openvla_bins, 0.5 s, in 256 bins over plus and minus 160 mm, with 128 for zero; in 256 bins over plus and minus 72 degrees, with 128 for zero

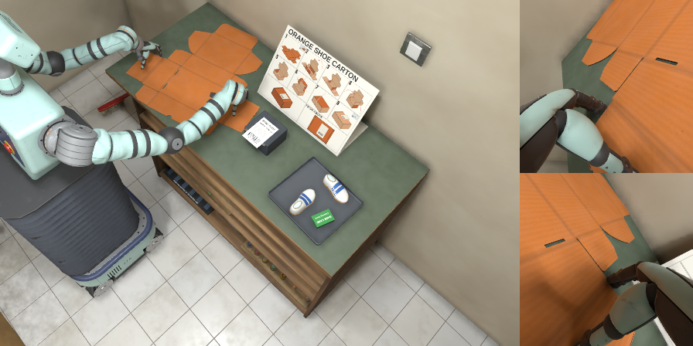R -81 -268 1825, -6 53 84, 37 -77 52, 81, tips 13 -10 103, 18 90 104, 3 92 105. L -447 -464 1914, -8 52 85, -61 65 -46, 81, tips 13 10 103, 18 -89 104, 3 -94 104. Base. Camera 1503, 4 -47 -88

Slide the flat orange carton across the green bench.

77 163 107 128 133 136 255 128 128 128 128 128 128 129 126 128 95 140 120 128 133 136 255 128 128 128 128 128 128 128 131 129 128 128 128
